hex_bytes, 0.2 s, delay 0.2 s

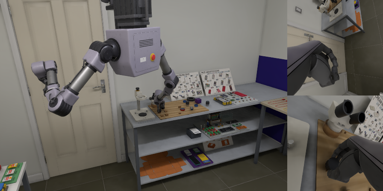R 112 815 1899, -1 100 0, 21 0 98, 34, tips 15 21 124, 22 69 125, 5 70 125, -11 40 61, -27 38 55. L -634 427 1283, -43 90 2, -53 -23 -81, 0, tips 15 -40 108, 21 -51 109, 5 -44 68, -12 -41 61, -27 -38 55. Base. Camera 1639, -2 33 94, 100 5 0

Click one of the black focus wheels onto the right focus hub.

8017FF766800800800CE1800800800800800800800800800800800800800800800800800800800800800FFF800800800800800800800800800800800800800800800800800800
